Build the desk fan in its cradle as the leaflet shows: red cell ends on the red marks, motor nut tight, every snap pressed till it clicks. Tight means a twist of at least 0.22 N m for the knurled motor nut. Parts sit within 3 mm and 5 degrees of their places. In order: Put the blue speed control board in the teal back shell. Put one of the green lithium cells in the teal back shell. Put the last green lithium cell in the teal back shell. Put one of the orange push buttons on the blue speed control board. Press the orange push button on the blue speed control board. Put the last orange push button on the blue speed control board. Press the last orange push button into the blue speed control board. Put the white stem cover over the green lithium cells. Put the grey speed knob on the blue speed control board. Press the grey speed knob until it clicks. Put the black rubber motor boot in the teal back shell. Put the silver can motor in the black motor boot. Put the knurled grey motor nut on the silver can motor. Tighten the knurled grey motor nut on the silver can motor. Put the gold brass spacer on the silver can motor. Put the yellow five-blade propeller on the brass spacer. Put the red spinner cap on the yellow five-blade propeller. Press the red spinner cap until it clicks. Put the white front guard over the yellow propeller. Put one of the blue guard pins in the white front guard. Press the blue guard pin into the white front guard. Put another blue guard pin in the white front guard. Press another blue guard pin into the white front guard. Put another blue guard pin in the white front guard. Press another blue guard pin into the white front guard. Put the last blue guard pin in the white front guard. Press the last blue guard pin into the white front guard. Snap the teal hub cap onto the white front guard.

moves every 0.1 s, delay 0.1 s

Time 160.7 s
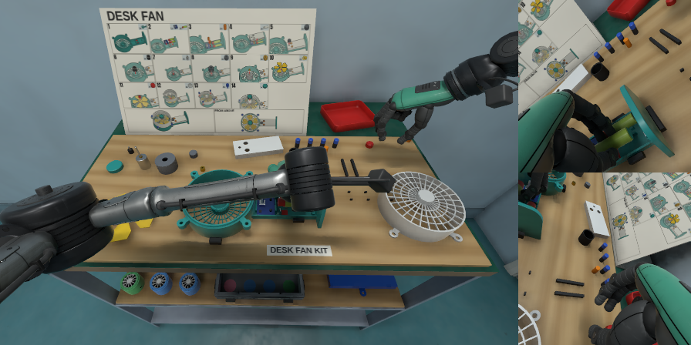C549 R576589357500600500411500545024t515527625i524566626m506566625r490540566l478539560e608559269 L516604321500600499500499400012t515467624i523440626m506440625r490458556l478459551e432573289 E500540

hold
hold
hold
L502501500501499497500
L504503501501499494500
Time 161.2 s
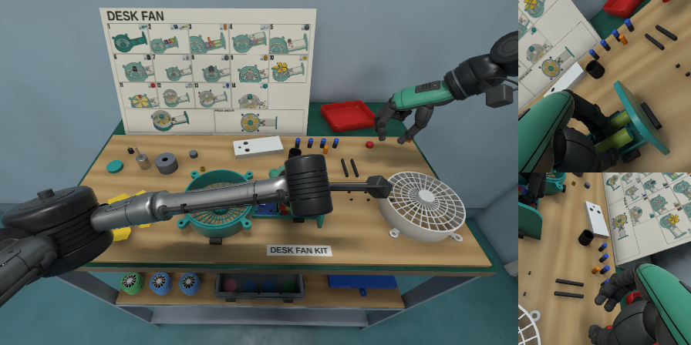C549 R576589357500600500411500545024t515527625i524566626m506566625r490540566l478539560e608559269 L516605321501600500500500400012t515467624i523440626m506440625r490458556l478459551e431573289 E500540

L503505501500499495500
L502506500
L500506499500500499500
L500505499
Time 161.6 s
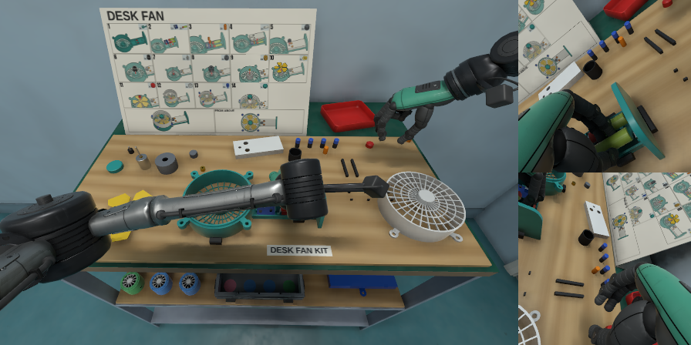C549 R576589357500600500411500545024t515527625i524566626m506566625r490540566l478539560e609559269 L518608322506600500501500400012t515467624i523440626m506440625r490458556l478459551e431575287 E500540

L500504500
hold
L500502500
hold
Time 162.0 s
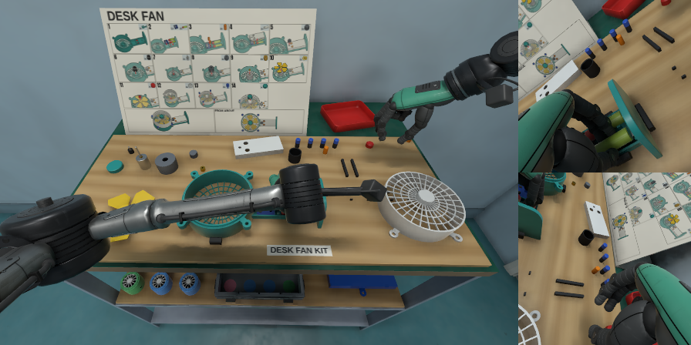C549 R576589357500600500411500545024t515527625i524566626m506566625r490540566l478539560e609559269 L518609322507600500501500400012t515467624i523441626m506440624r490458556l478459551e430575287 E500540

hold
Lt501490497i500505498m500504499
Lt501500500i500500501m500500501
Lt500501500i500499500m500499500
Lt500501500i499498500m500498500
Lt500502500m500497500
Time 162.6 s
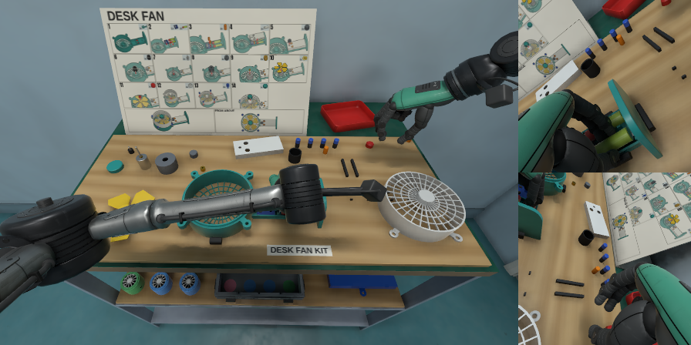C549 R576589357500600500411500545024t515527625i524566626m506566625r490540566l478539560e609559269 L518609322506600500501500400015t515469624i523439626m506440624r490458556l478459551e430575287 E500540

Lt500502500i500497500m500496500
Lt500503500m500495501
Lt500501500m500494501
Lm500494501
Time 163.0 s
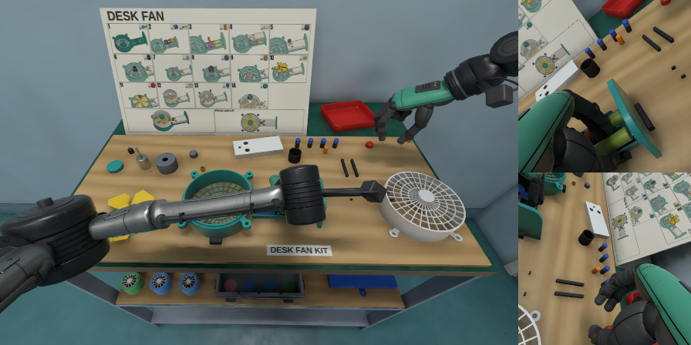C549 R576589357500600500411500545024t515527625i524566626m506566625r490540566l478539560e609559269 L518609322506600500501500400020t515472624i523436626m506438623r490458556l478459551e430575287 E500540

Li500499500
L499497501500500502500i500499500m500494502
L499491500500501505500
L500488500499501506500t500495500i501506500m500500502r501502510l501502508
Lm500504500
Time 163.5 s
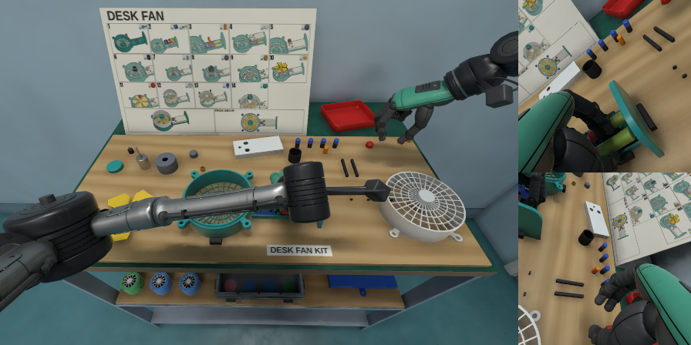C549 R576589357500600500411501545024t515527625i524566626m506566625r490540566l478539560e609559268 L517606321501600500500500400021t515471624i523437626m506433625r490459558l478459553e432574288 E500540

Li500507499m500505500r500501508
Lt500496500m500505500
Li500502500m500505500
Lt500496500m500505500
